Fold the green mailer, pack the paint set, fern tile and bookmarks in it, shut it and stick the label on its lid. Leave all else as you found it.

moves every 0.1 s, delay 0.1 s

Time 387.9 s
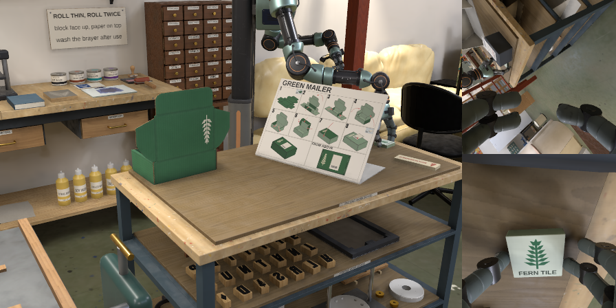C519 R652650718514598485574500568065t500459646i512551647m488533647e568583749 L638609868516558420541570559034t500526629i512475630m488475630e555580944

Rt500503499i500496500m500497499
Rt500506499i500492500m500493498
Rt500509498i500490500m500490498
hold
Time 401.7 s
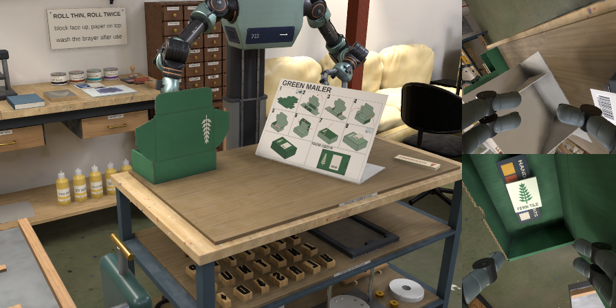C519 R445609642479596480537489408076t500453646i512546647m488546646e442574729 L601609755442558443572570498034t500526629i512475630m488475630e635588866

R481468490491516500500
R481468491491516500500
R481468492491516499500
R480467493490516499500
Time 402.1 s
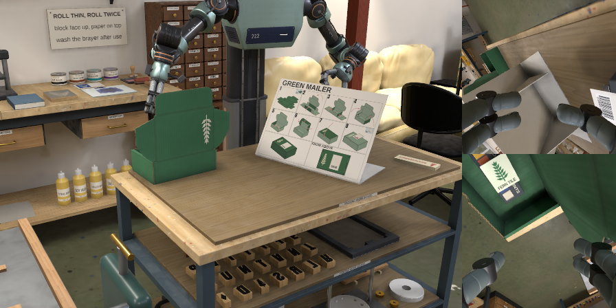C519 R437596637474593474514477404076t500453646i512546647m488546646e439568727 L601609755442558443572570498034t500526629i512475630m488475630e635588866

R480467495490516499500
R481468496490516498500
R481467497490516498500
R481468498490515498500
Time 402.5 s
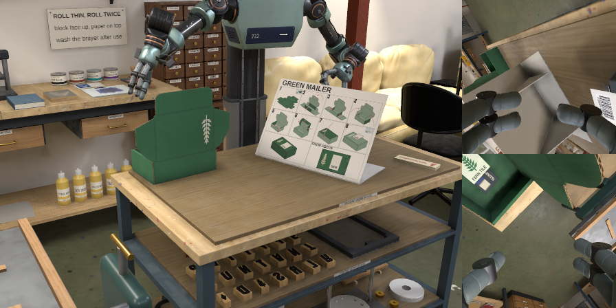C519 R428583634470590467491463408076t500453646i512546647m488546646e436562725 L601609755442558443572570498034t500526629i512475630m488475630e635588866

R480467499490515497500
R480467499490516497500
R481468501490516497500
R482470502490514497500
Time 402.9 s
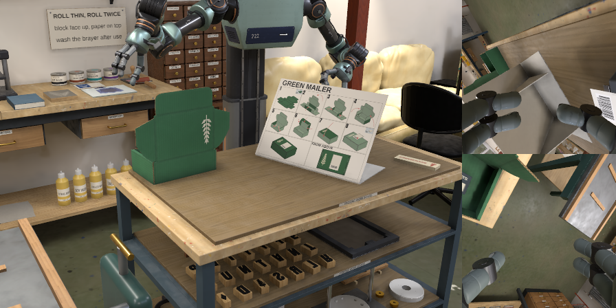C519 R420570632465586462469452418076t500453646i512546647m488546646e433557725 L601609755442558443572570498034t500526629i512475630m488475630e635588866

R488479502493509498500
hold
hold
hold
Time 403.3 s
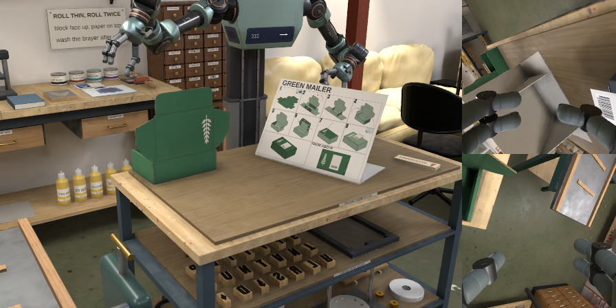C519 R416563633463584460459447426076t500453646i512546647m488546646e431553725 L601609755442558443572570498034t500526629i512475630m488475630e635588866

hold
B500500501
B497501507
B493502519
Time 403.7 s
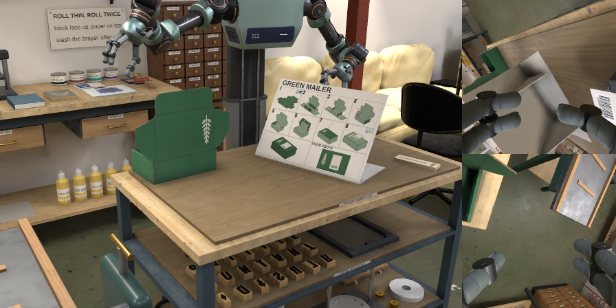C519 R416563632463584460460447426076t500453646i512546647m488546646e431553725 L601609755442558443572570498034t500526629i512475630m488475630e635588866

B487503533
B483504546
B478505557
B474506566
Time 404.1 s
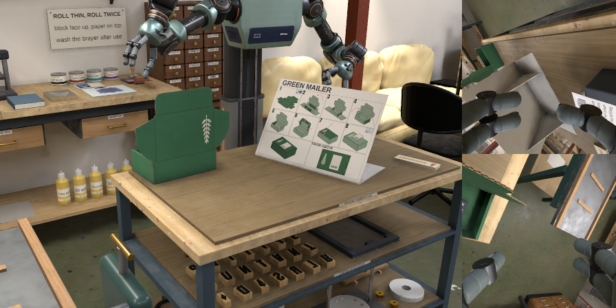C519 R436564627468584456468447422076t500453646i512546647m488546646e439553722 L607609768448558437572570506034t500526629i512475630m488475630e630588880

B472506573
B471507578
B470506580
B471506576
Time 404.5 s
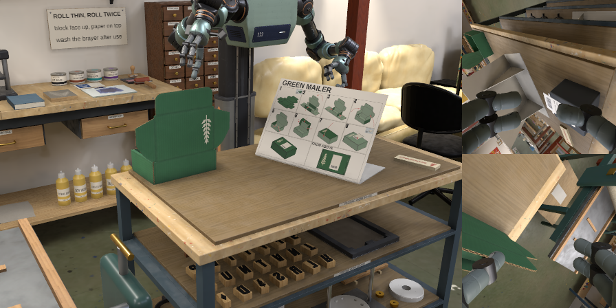C519 R477563623478584450485447417076t500453646i512546647m488546646e459553716 L614609798463558428569570521034t500526629i512475630m488475630e613588911

B472506574
B475506567
B478505559
B482504547
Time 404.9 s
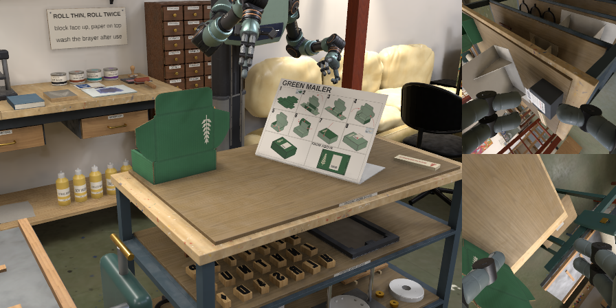C519 R516563628489584447503447416076t500453646i512546647m488546646e480553715 L614609827478558421563570534034t500526629i512475630m488475630e590588938

B487503534
B492502521
B498500510
B502499510
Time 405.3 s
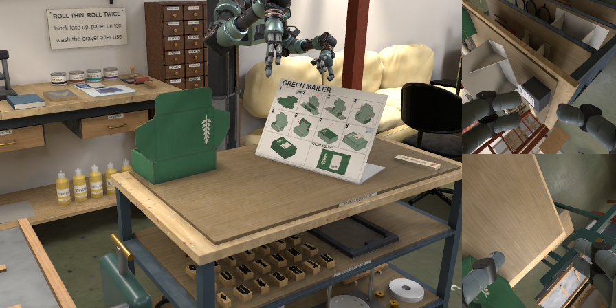C519 R532563633493584446510447416076t500453646i512546647m488546646e491553716 L612609839486558420560570540034t500526629i512475630m488475630e575588949

B506496521
B509494536
B512491548
B514490559
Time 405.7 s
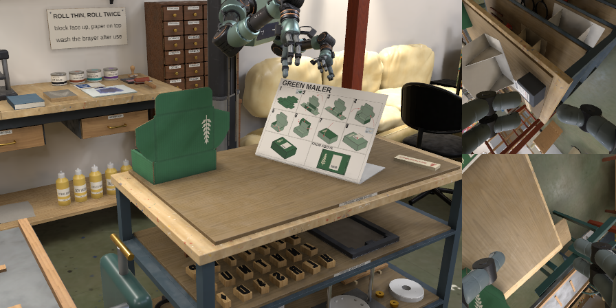C519 R550563631498584446516447417076t500453646i512546647m488546646e500553713 L614609843492558419557570544034t500526629i512475630m488475630e571588950

B516489567
B519488575
B520487578
B520487579
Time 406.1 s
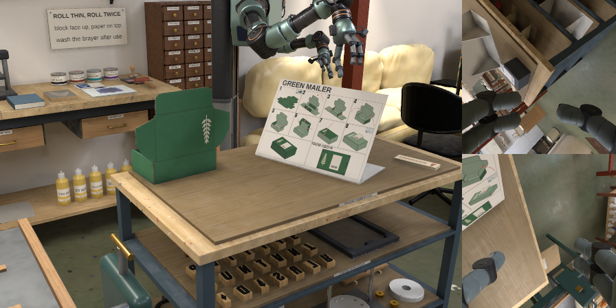C519 R597563635508584446532447422076t500453646i512546647m488546646e530553706 L618609855508558419547570554034t500526629i512475630m488475630e555588952

B519488578
B518489573
B516490564
R497497502 B513491555
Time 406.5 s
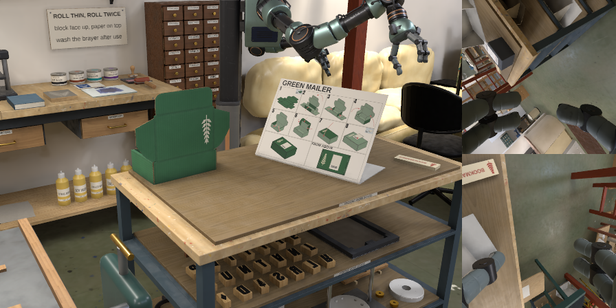C519 R648564650519584449549447431076t500453646i512546647m488546646e567553705 L621609870525558423534570563034t500526629i512475630m488475630e537588951

B510492545
B507495531
B504497517
hold
